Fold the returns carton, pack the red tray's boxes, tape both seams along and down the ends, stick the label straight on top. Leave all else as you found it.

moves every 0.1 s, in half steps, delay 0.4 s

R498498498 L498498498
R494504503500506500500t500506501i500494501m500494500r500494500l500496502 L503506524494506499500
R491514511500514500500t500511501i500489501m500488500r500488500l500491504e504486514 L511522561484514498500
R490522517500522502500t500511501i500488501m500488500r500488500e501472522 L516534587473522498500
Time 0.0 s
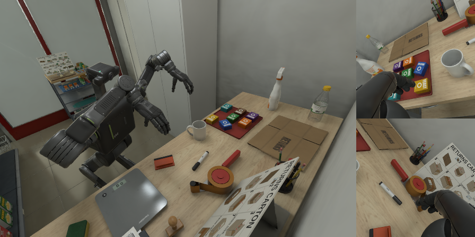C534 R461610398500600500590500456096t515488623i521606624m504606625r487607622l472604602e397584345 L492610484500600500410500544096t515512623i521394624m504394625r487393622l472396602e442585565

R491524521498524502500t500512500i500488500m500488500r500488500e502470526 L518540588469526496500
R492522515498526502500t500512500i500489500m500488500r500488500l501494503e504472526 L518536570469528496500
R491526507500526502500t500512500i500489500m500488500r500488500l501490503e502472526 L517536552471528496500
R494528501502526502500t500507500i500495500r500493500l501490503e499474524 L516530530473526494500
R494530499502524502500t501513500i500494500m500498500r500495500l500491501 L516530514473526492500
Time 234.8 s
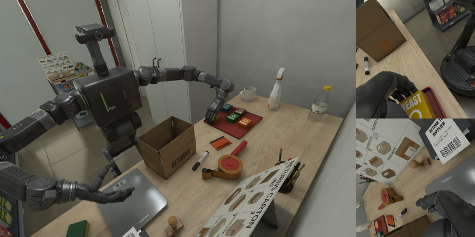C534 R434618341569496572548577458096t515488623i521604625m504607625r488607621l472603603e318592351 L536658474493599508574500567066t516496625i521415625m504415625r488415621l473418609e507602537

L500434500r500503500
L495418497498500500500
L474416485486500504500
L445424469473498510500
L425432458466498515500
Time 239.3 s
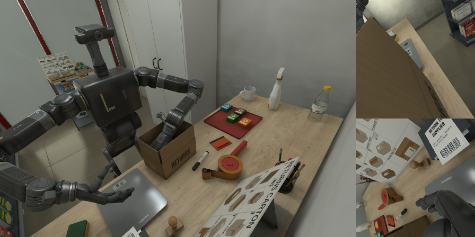C534 R434619340569496572548577458096t515488623i521604625m504607625r488607621l472603603e318592351 L455657398488599503571507571065t515495624i521416625m504415625r487415621l473419609e512608483

L501496506
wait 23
Lt499488500i500507500m499503500r501502500
Lt500496500i500502500m500501500r500501500
Lt500501500i500499500m500499500r500499500l500499500
Lt500501500i500499500m501499500r500498500l500498500
Lt500501500i500498500m500498500r500498500l500497500
Lt500502500i500497500m500497500r500497500l500497500
Lt500505500i500493500m500493500r500493500l500493500
Lt500503500l501493499
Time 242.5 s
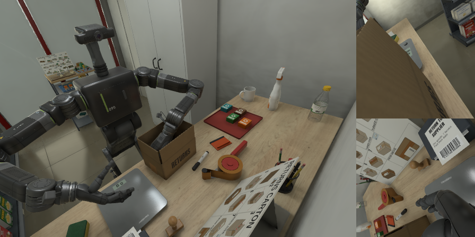C534 R434619340569496572548577458096t515488623i521604625m504607625r488607621l472603603e318592351 L455657399488599503571507571068t515497624i521415625m504414626r487415621l473419609e512608483

Lt499500500l501494499
Lt500498500l500497499
L500494502m500498499
L500482502l499498499
L500462502l499497499
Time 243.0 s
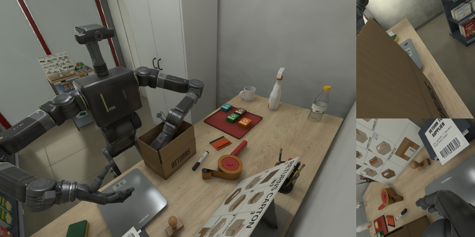C534 R434618340569496572548577458096t515488623i521604625m504607625r488607621l472603603e318592351 L455657399488599503570507571078t515501624i521407626m504408626r487407622l473410608e512608483

L500430502
L502402500l500499500
L507382495e511440488
L514378488
L520374483
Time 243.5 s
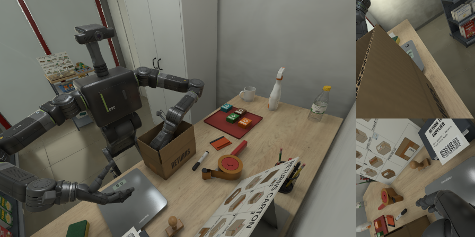C534 R434619340569496572548577458096t515488623i521604625m504607625r488607621l472603603e318592351 L455648398488599502570507571078t515500624i521407626m504407625r487407622l472405607e513606483

L518376483m499500500
L511378492
L511386505500498500500m500501500e501442494
L537420533502488498500e508456531
L570456557503476495500e517472576
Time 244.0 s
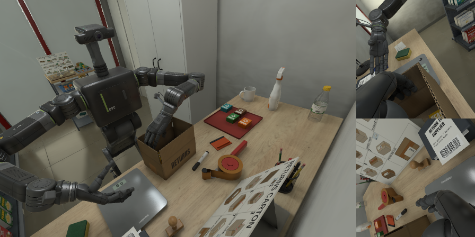C534 R434619340569496572548577458096t515488623i521604625m504607625r488607621l472603603e318592351 L459622395488599502571507571078t515500624i521407626m504406625r487407622l472405607e514592479

L591484574503468495500e519492604
L595492576503468495500e513496607
L593496576503468495500e504496602
L591496572503468494500
L591504572503468492500
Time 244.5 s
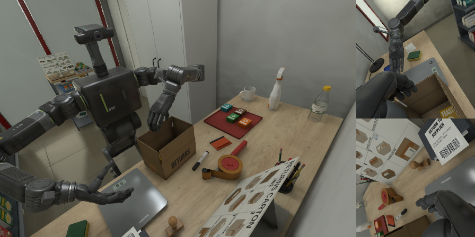C534 R434618340569496572548577458096t515488623i521604625m504607625r488607621l472603603e318592351 L470606403489599502561505579078t515499624i521407626m504407625r487407622l472405607e517583489

L591512572503468492500
L593512572503468492500
L593514572503466492500
L593518572503466490500
L591520570503466490500
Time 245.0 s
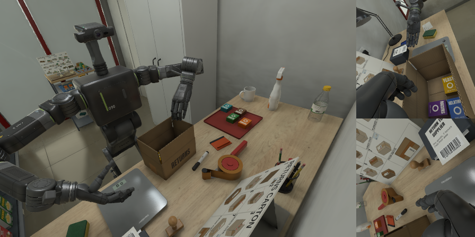C534 R434619340569496572548577458096t515488623i521604625m504607625r488607621l472603603e318591351 L492606420494600502538501592078t515499624i521407626m504407625r487407622l472405607e516583513

L590524568501468490500
L592528566501466490500
L590532564501468490500
L590534564503466490500
L588536565501468490500
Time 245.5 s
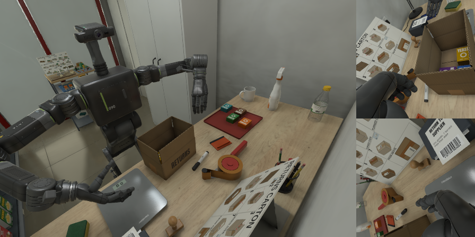C534 R434618340569496572548577458096t515488623i521604625m504607625r488607621l472603603e318591351 L514611436500600503511497599078t515499624i521407626m504407625r487407622l472405607e511584532

L590538564501468490500
L587540563501468490500
L587542561501468490500
L587544561501468492500
L587546561501468492500
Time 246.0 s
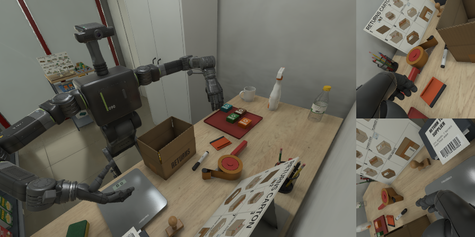C534 R434618340569496572548577458096t515488623i521604625m504607625r488607621l472603603e318591351 L536620452507600504484497599078t515499624i521407626m504407625r487407621l472405607e504585545

L587546561503468492500
L587550559503468492500
L587550557501470492500
L587550557501470492500
L584550555503470492500
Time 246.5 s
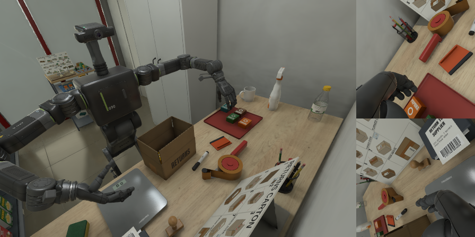C534 R434618341569496572548577458096t515488623i521604625m504607625r488607621l472603603e318591351 L558630466512599508459498591078t515499624i521407626m504407625r487407621l472405607e500584550

L578548550503474494500
L549530532501484496500
hold
L500498500
hold
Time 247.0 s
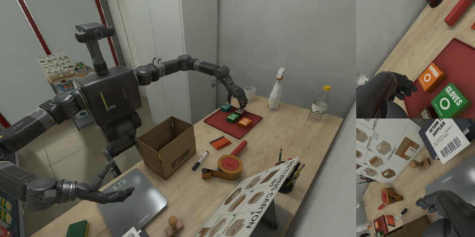C534 R434618341569496572548577458096t515488623i521604625m504607625r488607621l472603603e318591351 L578643480515598513438499578078t515499624i521407626m504407625r487407621l472405607e502586547

hold
hold
L500498498
L497498496
L497498494
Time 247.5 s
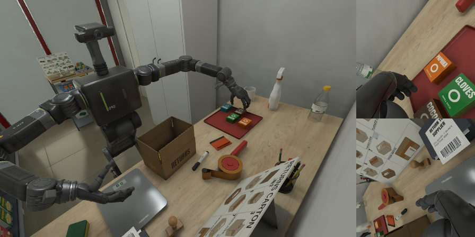C534 R434618341569496572548577458096t515488623i521604625m504607625r488607621l472603603e318591351 L581644482516598513435500576078t515499624i521407626m504407625r487407621l472405607e502587547

hold
hold
hold
hold
hold
hold
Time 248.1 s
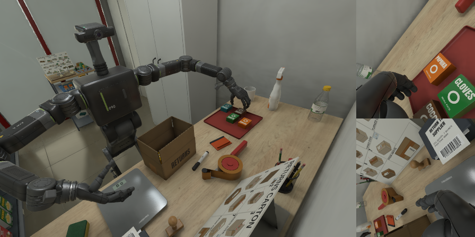C534 R434618341569496572548577458096t515488623i521604625m504607625r488607621l472603603e318591351 L581645481516598513436500576078t515499624i521407626m504407625r487407622l472405607e503587547

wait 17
L500524500t500497500i500502500m500503500r500502500l500502501
L500548500t500494500i500504500m500505500r500505500l500504502
L498564500i500504500m500505500
L500554500t500498500i500501500m500501500l500503501
L498540500t500494500i500503500m500502500
L498526498t500499500i500502500m500501500
L498512498t500496500
Lt500502500
hold
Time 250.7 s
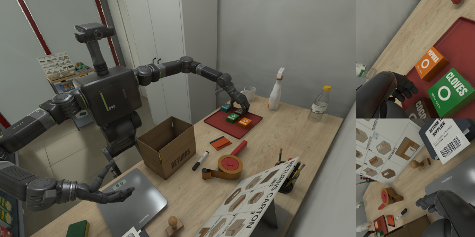C534 R434618341569496572548577458096t515488623i521604625m504607625r488607621l472603603e318591351 L581656481515598513436500576068t515494624i521411625m504412625r488412621l472410609e504589545

hold
hold
hold
L498496502
hold
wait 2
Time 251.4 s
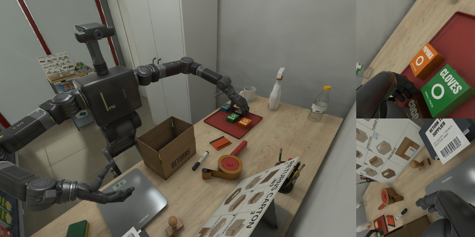C534 R434618341569496572548577458096t515488623i521604625m504607625r488607621l472603603e318591351 L581658481516598513436500576066t515493624i521413625m504413625r488412622l472410609e504590544

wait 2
Lt500495500i500504500m500504500r500505500l500505500
Li500505500m500505500
Lt500495500m500505500r500505500l500505500
Lt500496500i500505500m500505500r500505500l500505500
Lt500496500i500505500m500505500r500505500l500505500
Lt500496500i500505500m500505500r500505500l500505500
Lt500496500i500505500m500505500r500505500l500505500
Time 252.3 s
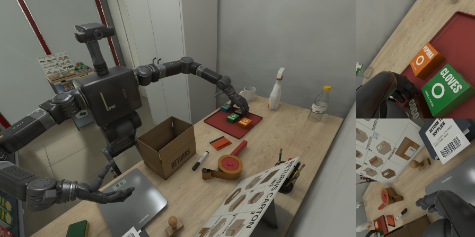C534 R434618341569496572548577458096t515488623i521604625m504607625r488607621l472603603e318591351 L581658481516598513436500576057t515489624i521417625m504417625r488416622l472416609e504590545

Lt500501500i500501500m500499500r500505500
Lt500494500i500502500m500501500
Lt500486498i500505499m500502499r500501500
Lt501480497i500508499m500504499r500502500
Lt501482497
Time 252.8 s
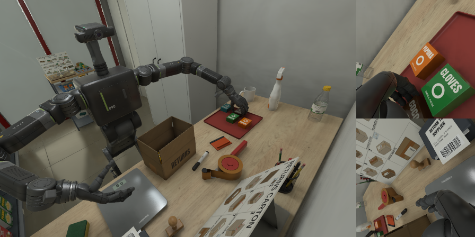C534 R434618341569496572548577458096t515488623i521604625m504607625r488607621l472603603e318591351 L581658481516598513436500576049t515487624i521422626m504422625r488423622l472423609e504590545

L498490500t500482497i500511498m500506499l500502500
L498474500
L500450500
L500426498i500510499
L487418492496502501500
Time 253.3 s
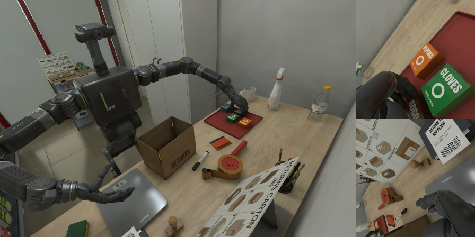C534 R434618341569496572548577458096t515488623i521604625m504607625r488607621l472603603e318591351 L581658481516598513436500576047t516484624i521422625m504422625r487423622l472424609e504590545

L459432479486512504500
L433450465478524505500
L420460459473530506500
L419460455473532506500
L421460454473532506500
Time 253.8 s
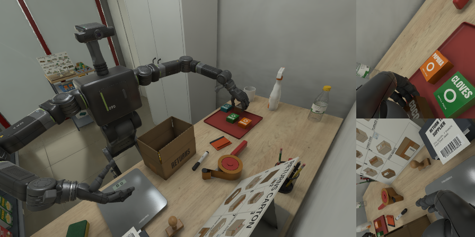C534 R434618341569496572548577458096t515488623i521604625m504607625r488607621l472603603e318591351 L580645480515598512436501577047t516484624i521423625m504423625r487423622l472426609e501586548

L423460454472534504500
L423458454472534504500
L423456454474534504500
L422454450476534501500
L424456450476534499500
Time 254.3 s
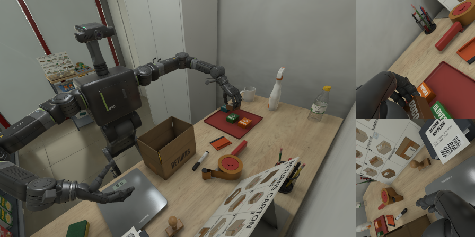C534 R434618341569496572548577458096t515488623i521604625m504607625r488607621l472603603e318591351 L562635470511599488456516588047t516484624i521423625m504423625r487423622l472426609e495582555

L424454448476536499500
L424454448478536499500
L424452446479536497500t499482497r501504499
L424452444479536495500
L421452440481538493500
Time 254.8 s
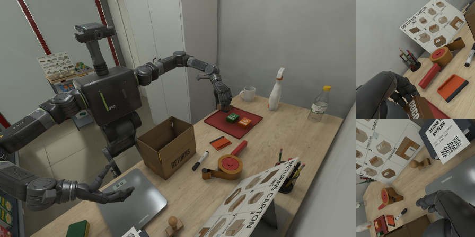C534 R434618341569496572548577458096t515488623i521604625m504607625r488607621l472603603e318591351 L543625458504594466482534592047t516484624i521423625m504423625r487423622l472426609e493581558

L421452438483538492500
L416454435484536490500
L414454433486536488500
L414458431492534485500
L409462428496534484500
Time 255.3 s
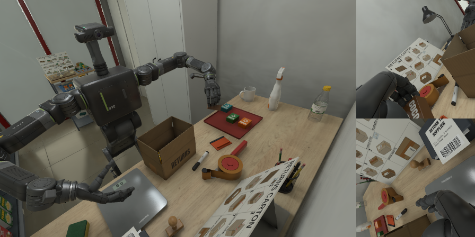C534 R434618341569496572548577458096t515488623i521604625m504607625r488607621l472603603e318591351 L525614444495587451511549586047t516484624i521423625m504423625r488423622l472426609e496582555

L407466426500532482500e547508431
L407474426503530481500e549500418
L407478426507526481500e548492407
L405490424513522480500e546486397
L403494425517518477500
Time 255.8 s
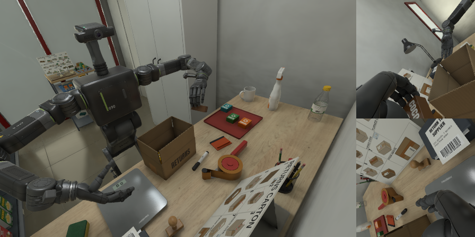C534 R434618341569496572548577458096t515488623i521604625m504607625r488607621l472603603e318591351 L504604428490584447540552575047t516484624i521423625m504423625r488423622l472426609e505586543

L403502425521516477500
Re498500500 L401512427525512476500e525458359
L401518427527508478500e509444349
L404524431531504477500e495440345
L415540441528502482500e485458361
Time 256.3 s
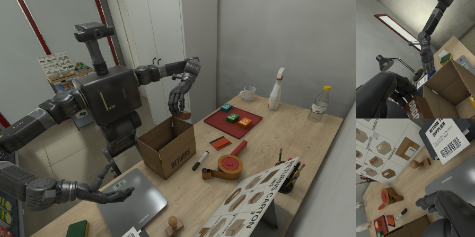C534 R434618340569496572548577458096t515488623i521604625m504607625r488607621l472603603e318591351 L481602410495590457562536569047t516484624i521423625m504423625r488423622l472426609e516582516

L449570467516502488500e491496419
L484604490e500536470
L512618496500500500500e505560495
L521622491e503562494
L524622483
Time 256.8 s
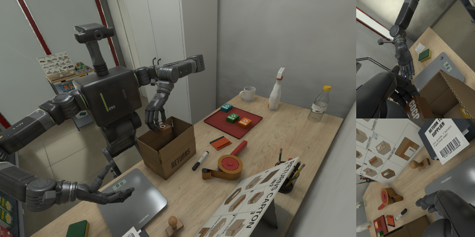C534 R434618340569496572548577458096t515488623i521604625m504607625r488607621l472603603e318591351 L460609394509597480570508571047t516484624i521423625m504423625r488423622l472426609e515572484

L520620481
L511620490
L504606499
L501574504
L501542504
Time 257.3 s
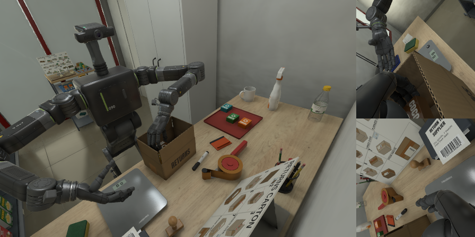C534 R434618340569496572548577458096t515488623i521604625m504607625r488607621l472603603e318591351 L463640390510598481570506571047t515484624i521423625m504423625r488423622l472426609e515586482

hold
hold
hold
hold
hold
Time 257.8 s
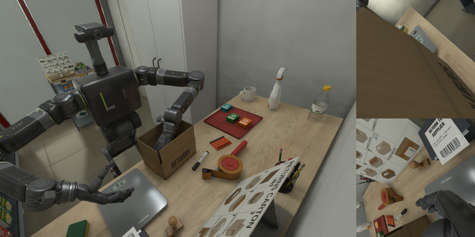C534 R434618340569496572548577458096t515488623i521604625m504607625r488607621l472603603e318591351 L464657390510598481570507571047t515484624i521423625m504423625r488423622l472426609e514596481

hold
L501498504
L501498506
Le502492502
hold
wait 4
